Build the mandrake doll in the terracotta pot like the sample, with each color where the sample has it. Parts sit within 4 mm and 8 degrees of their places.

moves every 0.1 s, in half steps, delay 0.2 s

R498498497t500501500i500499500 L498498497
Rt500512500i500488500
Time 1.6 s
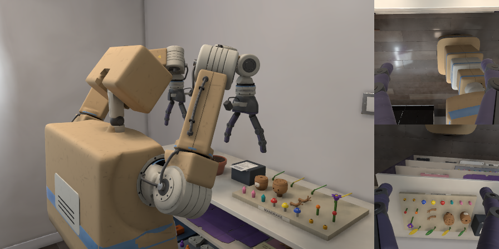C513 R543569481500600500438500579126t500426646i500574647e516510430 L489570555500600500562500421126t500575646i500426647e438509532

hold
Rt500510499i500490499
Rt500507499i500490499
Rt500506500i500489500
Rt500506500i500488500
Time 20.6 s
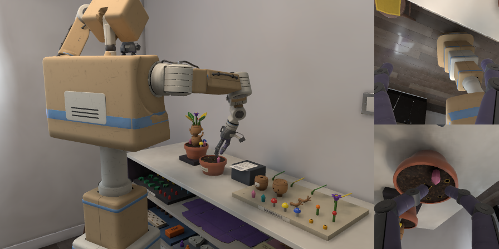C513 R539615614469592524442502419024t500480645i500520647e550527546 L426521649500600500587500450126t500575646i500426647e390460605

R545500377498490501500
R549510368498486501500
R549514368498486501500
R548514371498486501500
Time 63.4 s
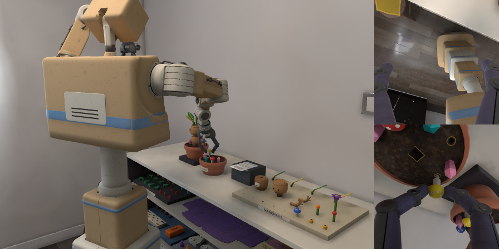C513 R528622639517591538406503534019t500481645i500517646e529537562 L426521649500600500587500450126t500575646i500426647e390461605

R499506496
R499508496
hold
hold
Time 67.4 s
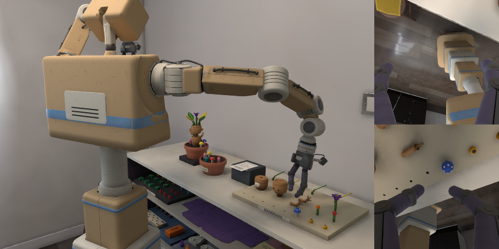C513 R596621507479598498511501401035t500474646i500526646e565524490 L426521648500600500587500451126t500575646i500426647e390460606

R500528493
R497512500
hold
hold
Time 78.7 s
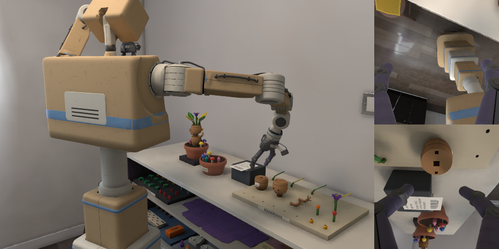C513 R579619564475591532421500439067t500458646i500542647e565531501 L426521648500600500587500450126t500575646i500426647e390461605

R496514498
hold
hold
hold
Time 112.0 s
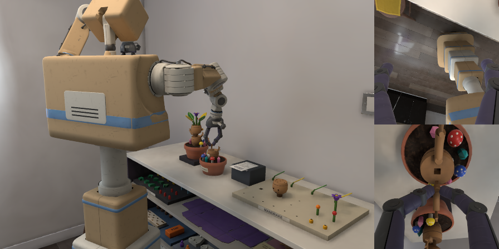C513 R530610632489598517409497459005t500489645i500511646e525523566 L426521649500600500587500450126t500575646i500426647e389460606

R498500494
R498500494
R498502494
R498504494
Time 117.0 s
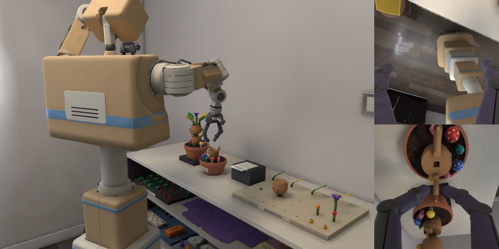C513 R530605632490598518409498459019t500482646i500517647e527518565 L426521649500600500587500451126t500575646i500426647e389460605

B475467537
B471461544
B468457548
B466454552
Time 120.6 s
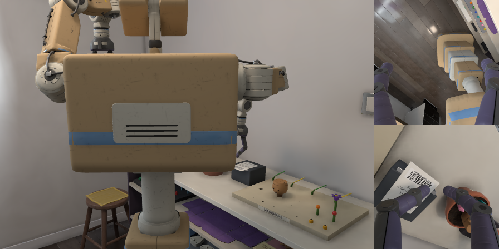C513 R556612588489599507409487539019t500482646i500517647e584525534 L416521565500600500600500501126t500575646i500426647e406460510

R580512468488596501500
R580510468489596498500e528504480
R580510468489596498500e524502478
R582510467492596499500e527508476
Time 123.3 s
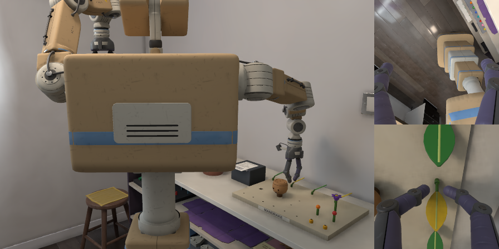C513 R613633568500600500580500560019t500482646i500517647e597538522 L416521565500600500600500501126t500575646i500426647e406460510

R497520500500498500500
R497516500500498500500
R499510498
R498502497
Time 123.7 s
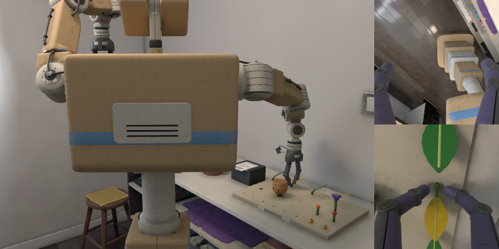C513 R613637569500600500579500561019t500482646i500517647e593542525 L416521565500600500600500501126t500575646i500426647e406460510

hold
hold
hold
hold
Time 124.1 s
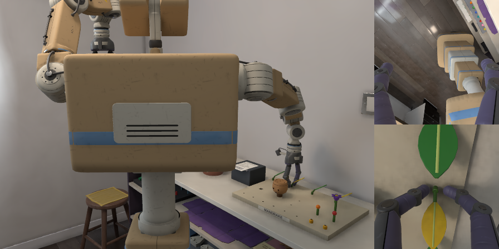C513 R613639569500600500579500562019t500482646i500517647e591542526 L416521565500600500600500501126t500575646i500426647e406460510

hold
R497494492
hold
hold
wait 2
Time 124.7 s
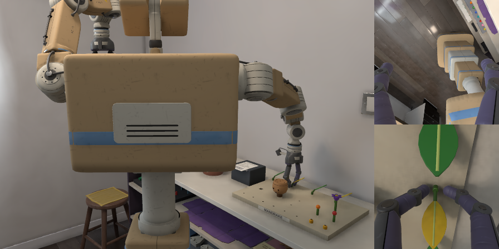C513 R613639569500600500579500562019t500482646i500517647e592542525 L416521565500600500600500501126t500575646i500426647e406460510

R494496495t500505500i500495500
R491498494
Rt500505500i500495500
Rt500505500i500495500
Rt500504500i500495500
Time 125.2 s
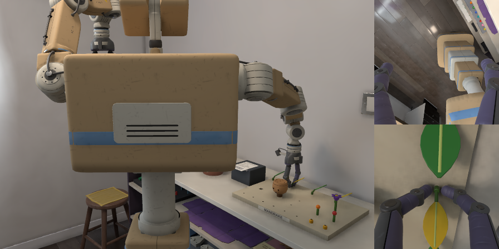C513 R613639569500600500579500562010t500487646i500513647e592542525 L416521565500600500600500501126t500575646i500426647e406460510

R497496495t500502500i500495500
Rt500502499i500495498
R497496495t500505497i500491495
R495490493t500506497i500491495
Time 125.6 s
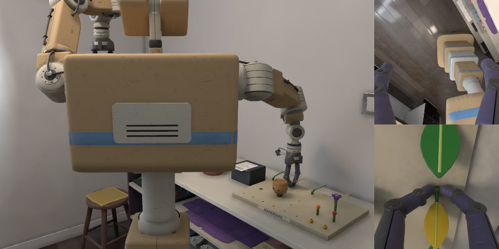C513 R613639569500600500579500562006t500489646i500511647e592542525 L416521565500600500600500501126t500575646i500426647e406460510

R497482495t500507497i500491496
R497468495
R495454493500496500500
R486448483500474500500
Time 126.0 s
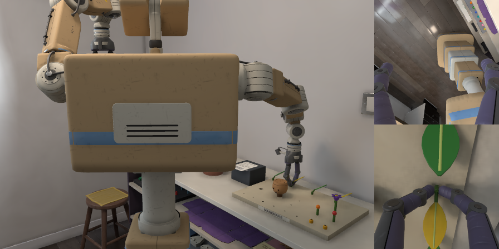C513 R613637569500600500579500562004t500489645i500510646e594541524 L416521565500600500600500501126t500575646i500426647e406460510

R479446473500450500500
R472446464500426500500
R470450460499412498500e535460463
R467454457499404498500e530464466
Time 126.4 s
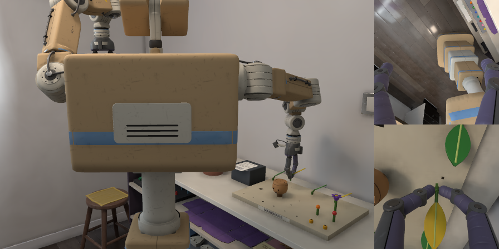C513 R609625564501600500555499584004t500490645i500510646e605532516 L416521565500600500600500501126t500575646i500426647e406460510

R464456457499400498500e526468467
R464458457499402498500e521474471
R467460457499408498500
R470466460497418500500
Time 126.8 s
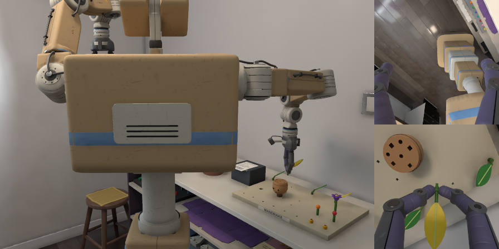C513 R603617556502600502487499599003t500490645i500510646e611525507 L416521565500600500600500501126t500575646i500426647e406460510

R472476464497434500500
R475492471499456498500
R482510478500478500500
R489522488498492501500
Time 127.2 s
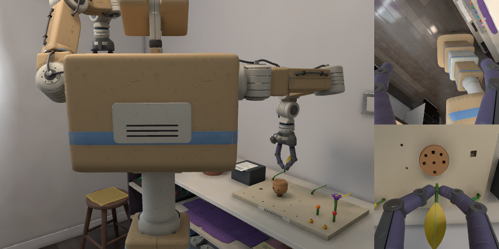C513 R597612549503600502442500581003t500490645i500510646e614523502 L416521565500600500600500501126t500575646i500426647e406460510

R495524493
R498516497
hold
hold
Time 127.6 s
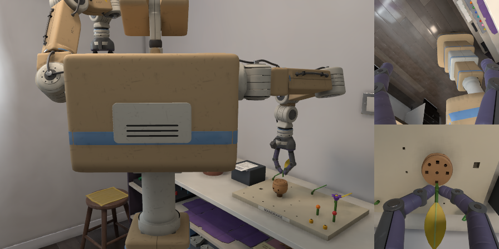C513 R596617547502600501439500579003t500490645i500510646e614525502 L416521565500600500600500501126t500575646i500426647e406460510

hold
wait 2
R498496501
hold
R498496501
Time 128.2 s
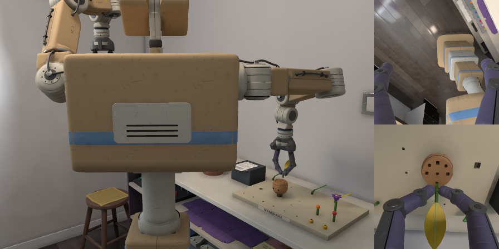C513 R596617547502600501439500579003t500490645i500510646e614525502 L416521565500600500600500501126t500575646i500426647e406460510

hold
hold
R498498497
R499502496500500497500
R498506494500498497500
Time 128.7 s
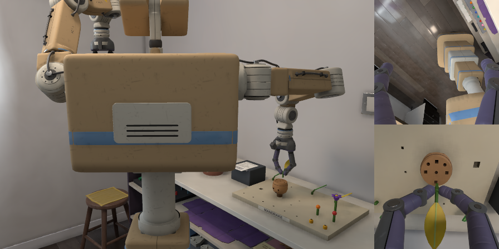C513 R596617548502600501439500579003t500490645i500510646e614525503 L416521565500600500600500501126t500575646i500426647e406460510

R497506495
R498504497
R499502498
R499500498
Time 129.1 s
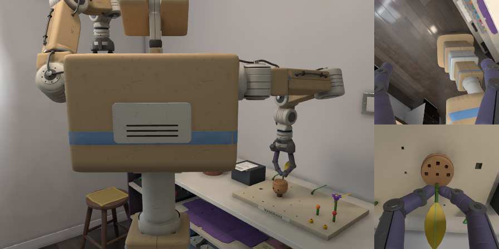C513 R596619548503600502438501579003t500490645i500510646e614526503 L416521565500600500600500501126t500575646i500426647e406460510

R498500497
R498500497
R498500497
R499500498
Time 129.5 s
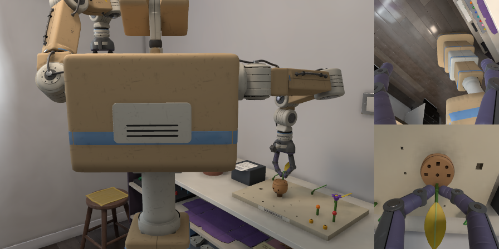C513 R596620548503600502438501579003t500490645i500510646e614526503 L416521565500600500600500501126t500575646i500426647e406460510

R499502498
R498504497
R498504497
R498504497
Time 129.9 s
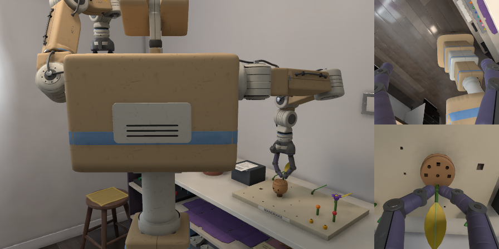C513 R597621548503600502438501579003t500490645i500510646e613526503 L416521565500600500600500501126t500575646i500426647e406460510

R499502498
hold
hold
R496496498
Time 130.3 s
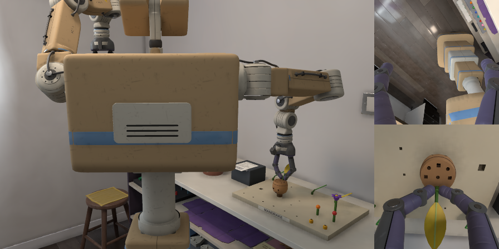C513 R597622548503600502438501579003t500490645i500510646e613527503 L416521565500600500600500501126t500575646i500426647e406460510

hold
Rt500504499i500495499
Rt500501500i500499500
Rt500498500i500502500
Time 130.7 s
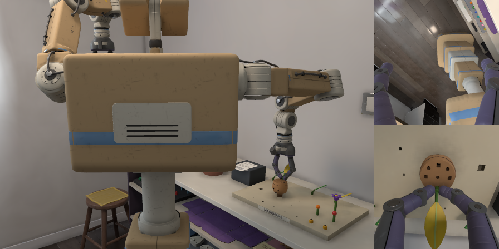C513 R596622548503600502438501579003t500490645i500510646e613527503 L416521565500600500600500501126t500575646i500426647e406460510

Rt500496500i500504500
Rt500494500i500505500
Rt500494500i500505500
R499486498
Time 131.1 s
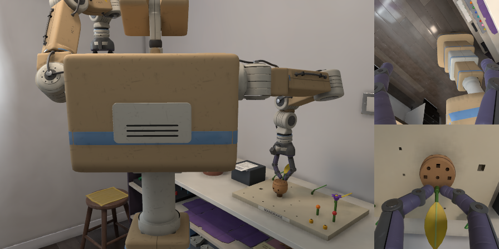C513 R596622548503600502438501579012t500486646i500514646e613527503 L416521565500600500600500501126t500575646i500426647e406460510

R499470498
R502454496500502500500
R509444491499506498500
R525448487498520497500
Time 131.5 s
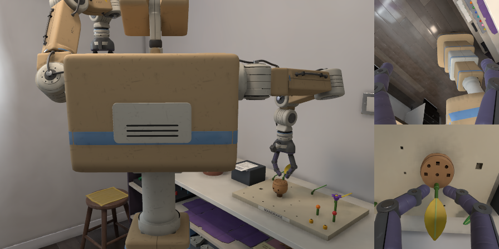C513 R597617547503600502439501579019t500482646i500517646e614525502 L416521565500600500600500501126t500575646i500426647e406460510

R551468479495542496500e508482487
R571490472493566493500e505486489
R582504467493582490500e504496492
R588512465492588486500e499504498
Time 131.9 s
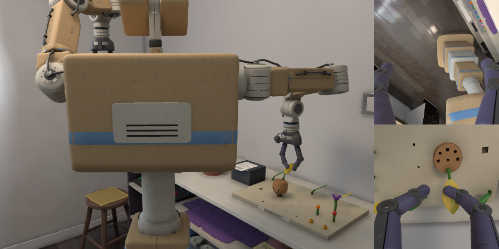C513 R605610545505600499457503590019t500482646i500517646e615522499 L416521565500600500600500501126t500575646i500426647e406460510

R586514466496588483500
R585518464496590481500
R585520464498590480500
R580528468498586477500
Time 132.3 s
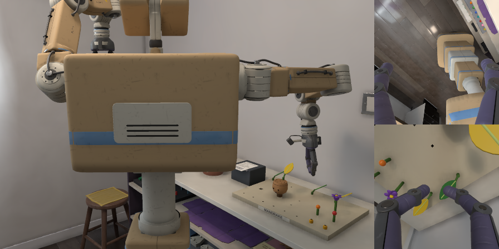C513 R623614538510599489520509598019t500482646i500517646e616522497 L416521565500600500600500501126t500575646i500426647e406460510

R568538472499576478500
R549548480502558482500
R528558488501534487500
R510558493500514493500
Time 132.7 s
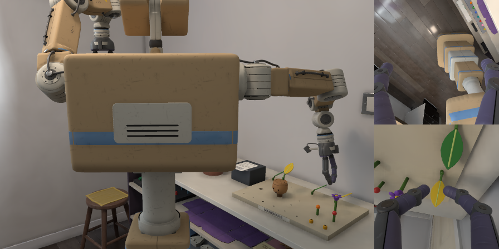C513 R641623531515597479575502566019t500482646i500517646e614528502 L416521565500600500600500501126t500575646i500426647e406460510

R502542496500504497500
R499522498
hold
R496498498
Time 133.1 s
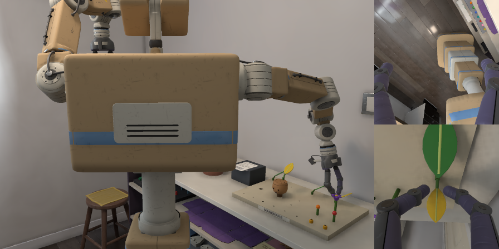C513 R642632530517596477579501561019t500482646i500517646e611534506 L416521565500600500600500501126t500575646i500426647e406460510

hold
hold
R498502497t500499500i500501500
R498510497
R499518498
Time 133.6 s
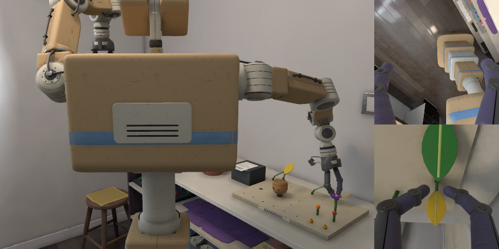C513 R642633530517596478579500561019t500482646i500517646e611534506 L416521565500600500600500501126t500575646i500426647e406460510

R499520498
R499518498
R499510498
R499502498502500499500
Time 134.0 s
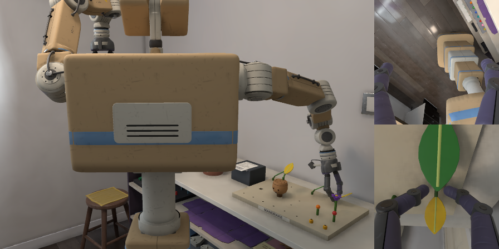C513 R643637530517596478579500561021t500481646i500518646e609537508 L416521565500600500600500501126t500575646i500426647e406460510

hold
hold
hold
R495496496t500504500i500496500
